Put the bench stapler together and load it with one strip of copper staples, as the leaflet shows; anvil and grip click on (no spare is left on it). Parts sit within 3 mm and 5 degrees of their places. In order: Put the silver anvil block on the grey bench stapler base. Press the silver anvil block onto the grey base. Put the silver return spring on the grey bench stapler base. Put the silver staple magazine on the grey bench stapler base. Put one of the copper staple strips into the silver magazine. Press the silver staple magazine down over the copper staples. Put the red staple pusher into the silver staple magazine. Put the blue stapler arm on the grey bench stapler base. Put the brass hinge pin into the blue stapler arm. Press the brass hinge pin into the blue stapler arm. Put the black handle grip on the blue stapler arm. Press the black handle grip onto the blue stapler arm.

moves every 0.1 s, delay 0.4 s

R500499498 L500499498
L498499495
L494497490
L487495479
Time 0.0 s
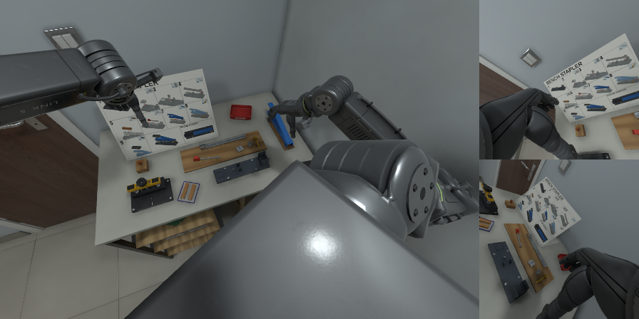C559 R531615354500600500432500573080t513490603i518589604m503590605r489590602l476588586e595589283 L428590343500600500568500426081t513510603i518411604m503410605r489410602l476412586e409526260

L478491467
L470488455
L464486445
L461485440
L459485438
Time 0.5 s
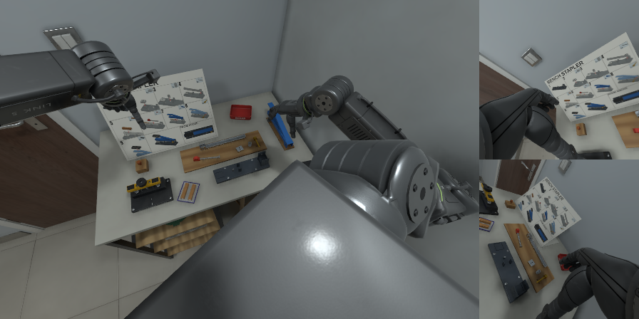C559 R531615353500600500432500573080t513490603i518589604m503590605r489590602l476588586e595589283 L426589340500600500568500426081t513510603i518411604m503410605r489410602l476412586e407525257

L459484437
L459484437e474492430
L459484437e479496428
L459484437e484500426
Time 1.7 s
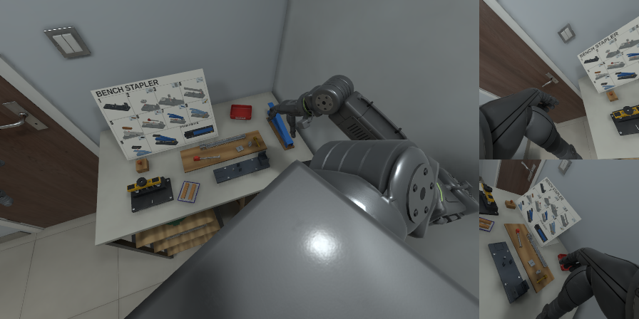C558 R531614354500600500432500573080t513490603i518589604m503590605r489590602l476588586e595589284 L387575285500600501568500426081t513510603i518411604m503410605r489410602l476412586e383520194

L470489455
L478492467
L487495480
L494497490
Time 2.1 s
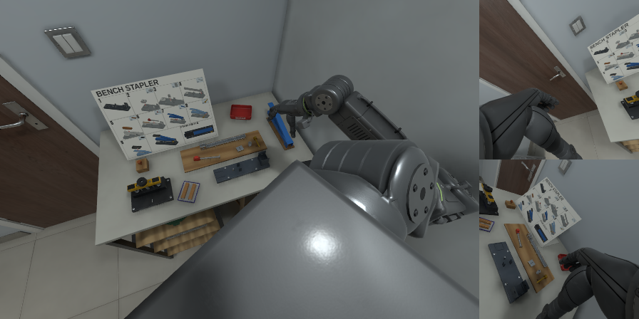C558 R531614354500600500432500573080t513490603i518589604m503590605r489590602l476588586e595589284 L373570265500600501568500426081t513510603i518411604m503410605r489410602l476412586e385530172

hold
L500499498
hold
hold
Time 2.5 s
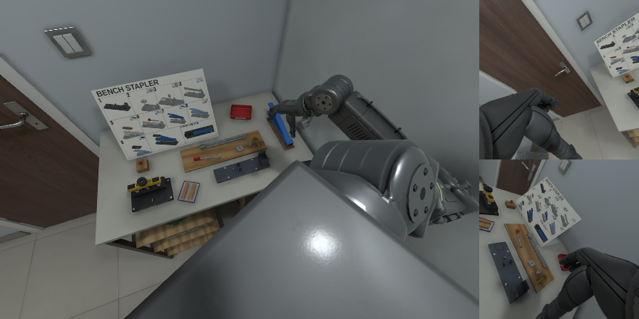C558 R531614354500600500432500573080t513490603i518589604m503590605r489590602l476588586e595589284 L365567253500600500568500426081t513510603i518411604m503410605r489410602l476412586e389538162

hold
hold
L502499499
hold
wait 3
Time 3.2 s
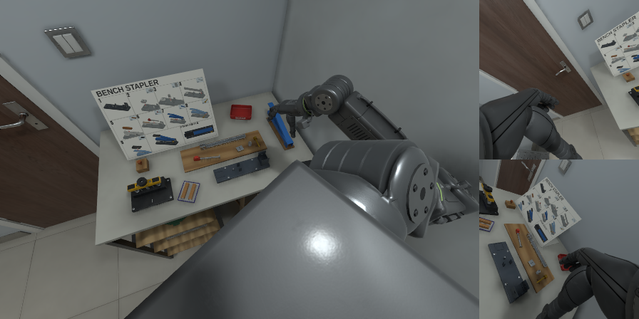C558 R531614354500600500432500573080t513490603i518589604m503590605r489590602l476588586e595589284 L364567252500600500568500426081t513510603i518411604m503410605r489410602l476412586e389538161

Rr500498500
Ri501500500m501500500r500479500l501492504
Ri502500500r501454487l503466504
Rm502500500r502451465l506448486
Rr502468455l505457464
Rr501490470l503480464
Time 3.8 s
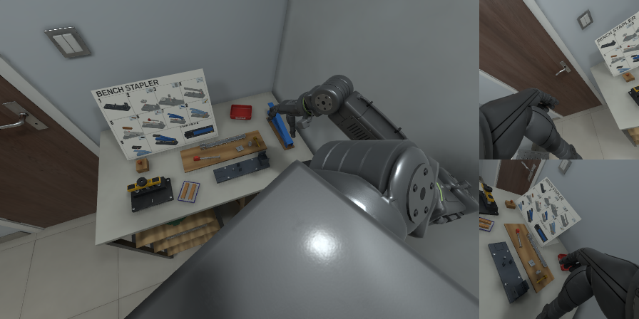C558 R531614354500600500432500573080t513490603i518589604m503590605r489589602l476588586e595589284 L364567252500600500568500426081t513510603i518411604m503410605r489410602l476412586e389538161

Rr501499487l500497477
Rr500500496l500500494
Rr500500498l501500498 B501501501
Rl501500499 B507509507
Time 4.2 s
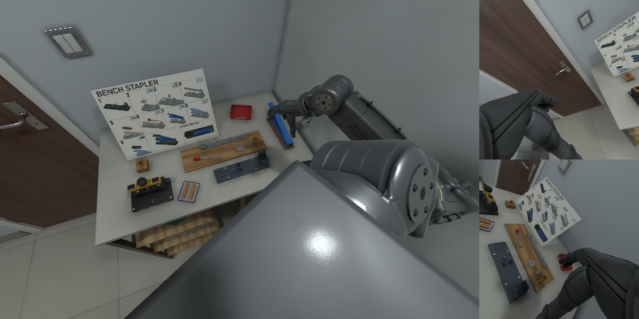C558 R531614354500600500432500573080t513490603i520589604m505590605r491534563l482532564e595589284 L364567252500600500568500426081t513510603i518411604m503410605r489410602l476412586e389538161

Rr500500499l500501498 B516521517
Rl500500499 B525532527
Rl500500499 L489504497 B529537531
B528536530
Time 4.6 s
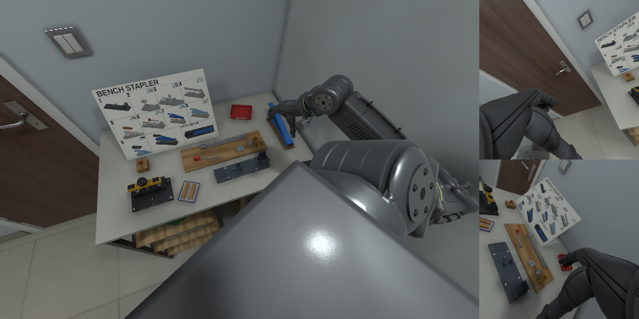C558 R531614354500600500432500573080t513489603i520589604m505590605r492534556l482532552e595589284 L364566252500600500568500426081t513510603i518411604m503410605r489410602l476412586e389538161

B521528523
B511514512
hold
hold
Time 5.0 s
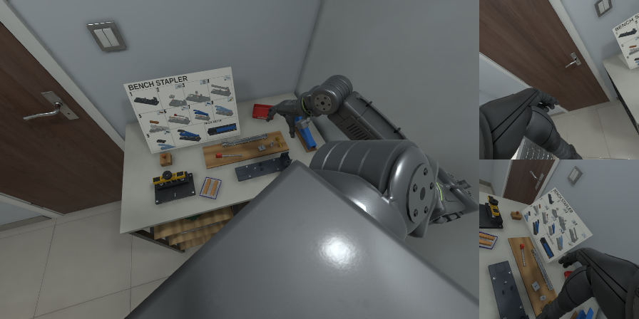C558 R530614354500600500432500573080t513489603i520589604m505590605r492534555l482532550e594589284 L363566251500600500568500427081t513510603i518411604m503410605r489410602l476412586e388539160

hold
hold
hold
hold
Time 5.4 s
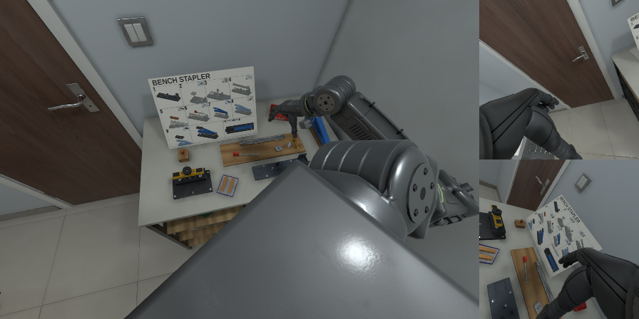C558 R533614354500600500432500574080t513489603i520589604m505590605r492534555l482532550e597589283 L366567252500600500568500426081t513510603i518411604m503410605r489410602l476412586e391538161

hold
hold
hold
hold
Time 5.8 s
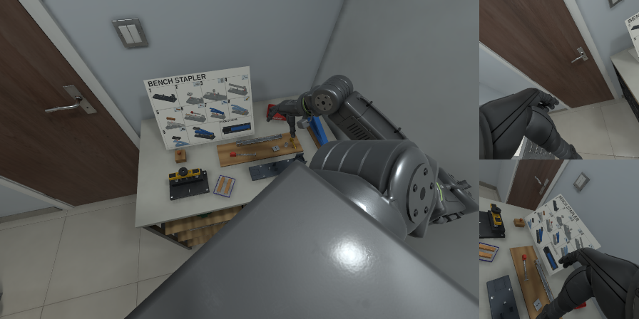C558 R531615354500600500432500573080t513489603i520589604m505590605r492534555l482532550e595589284 L364566252500600500568500426081t513510603i518411604m503410605r489410602l476412586e389538161

hold
hold
R500504501500501500500t500501500i500497501m500499500
R503510504500503500500t500506501i500491501m500493500
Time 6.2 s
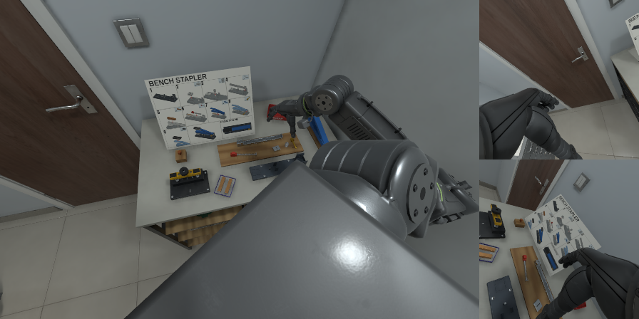C558 R531614354500600500432500573080t513489603i520589604m505590605r492534555l482532550e595589284 L364566252500600500568500426081t513510603i518411604m503410605r489410602l476412586e389538161

R505520509500505500500t500511501i500486501m500488500
R507531514500508500500t500515501i500488500m500488500
R509544520500511500500t500513500i500490500m500488500
R510554524500514500500t500505500i500496500m500495500
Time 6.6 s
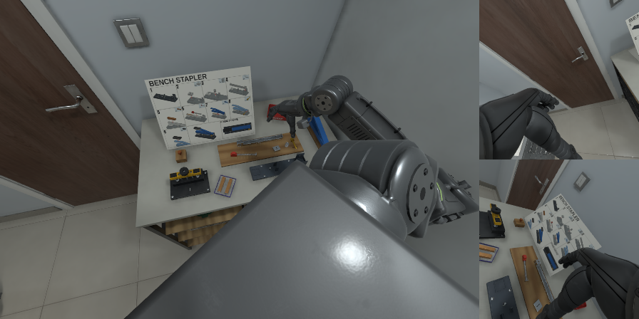C558 R531615354500600500433500574080t513490603i520587605m505589605r492534555l482532550e596589284 L364567252500600500568500426081t513510603i518411604m503410605r489410602l476412586e390538161

R511561526501515500500t500505500i500496500m500495500
R511565527501516500500t500507500i500498500m500498500
R512566526501515500500t501524496i500490499m500490498r500500498l500501499
R511565525501514500500t500503500i500498500m500498500r500499500l500501500
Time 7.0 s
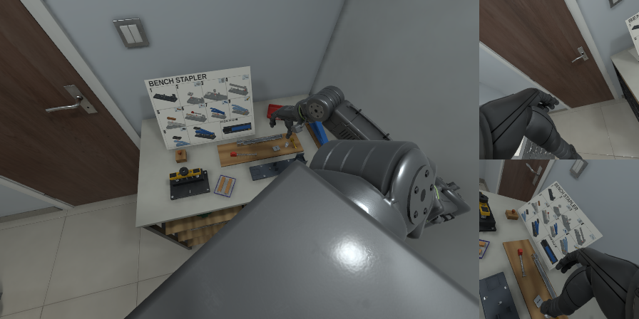C558 R533626360500600499440501580054t513506605i520572606m505574605r492534555l482532550e593592284 L364566252500600500568500426081t513510603i518411604m503410605r489410602l476412586e389538161

R509558520501512500500t500494500i500502500r500500501
R506550514501509499500r500500501l500500501
R504537508
R502525504
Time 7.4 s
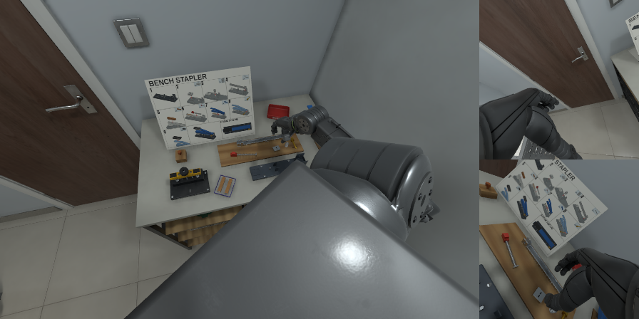C558 R537648369500600499455500589033t513520603i520565605m505567604r492534554l482533550e587600284 L364566252500600500568500426081t513510603i518411604m503410605r489410602l476412586e390538161

R501513501500501500500
hold
hold
hold
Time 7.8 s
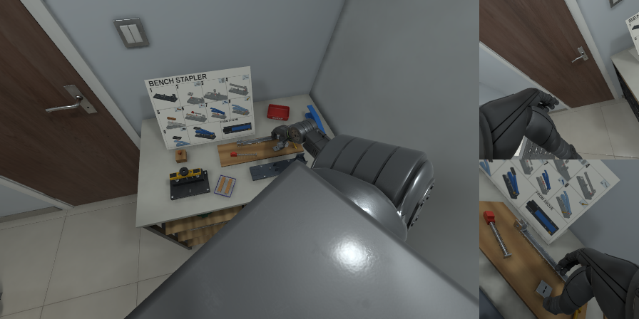C558 R539664374500600500464500593046t513510604i520569605m505569605r492534556l482533550e579607285 L364567252500600500568500426081t513510603i518411604m503410605r489410602l476412586e390538161

hold
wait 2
R502499499
hold
hold
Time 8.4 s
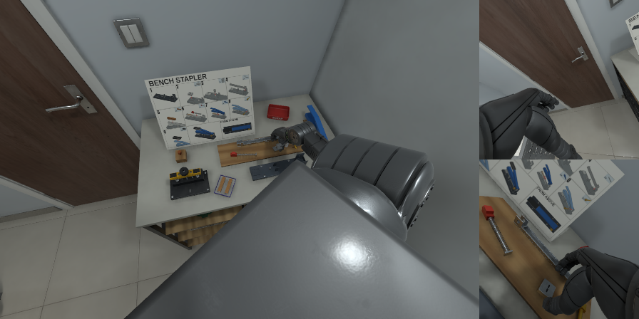C558 R539666374500600500464501593046t513510604i520569605m505569605r492534556l482533550e578608286 L364567252500600500568500426081t513510603i518411604m503410605r489410602l476412586e390538161

hold
R501506499t500504500i500497500m500497500
R502512499t500506500i500495500m500495500
R502517500501500501500m500495500
R502518500t500504500i500495500m500495500
R501513499t500504500i500495500m500495500
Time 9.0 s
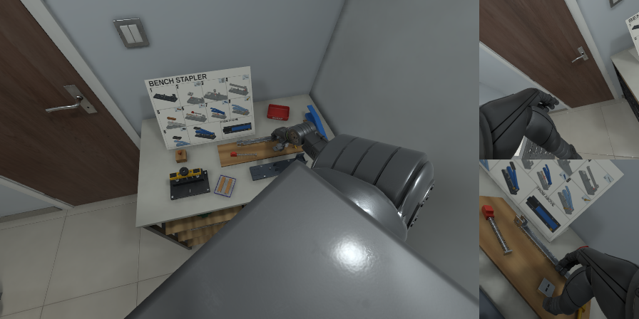C558 R539666374500600500464500593046t513510604i520569605m505569605r492534556l482533550e578608286 L364567252500600500568500426081t513510603i518411604m503410605r489410602l476412586e390538161

Ri500495500m500495500
Rt500503500i500495500m500495500
Rt500503500i500495500m500495500
Rt500504500i500495500m500495500
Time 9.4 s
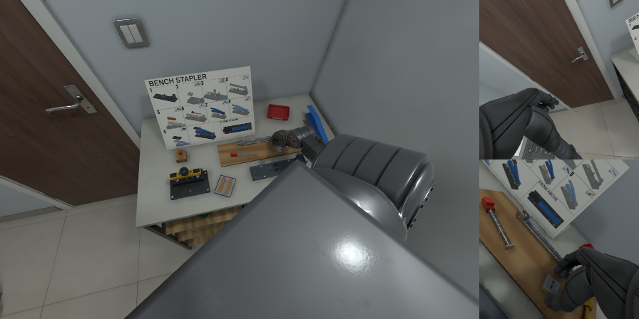C558 R540671374500600500464500593034t513516604i520563605m505563605r492534556l482533550e577609286 L364567252500600500568500426081t513510603i518411604m503410605r489410602l476412586e390538161

Ri500495500m500495500
Rt499504500i500494500m500495500
Rt500502499i500499499m500499499
Rt500507499i500498499m500498499r500500499l500500499
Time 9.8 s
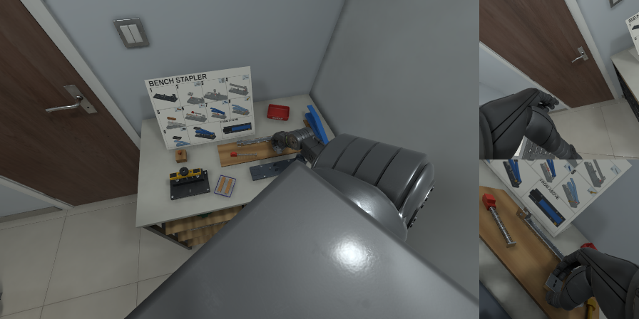C558 R540672374500600500464499593024t513519604i520557605m505557605r492534556l482533550e576609286 L364567252500600500568500426081t513510603i518411604m503410605r489410602l476412586e390538161

Rt501512497i499496498m500496498r500500497l501500498
Rt501512497i499495499m500495498
Rt501512497i499493498m499493497l501500498
R501497499r500500498l500500498
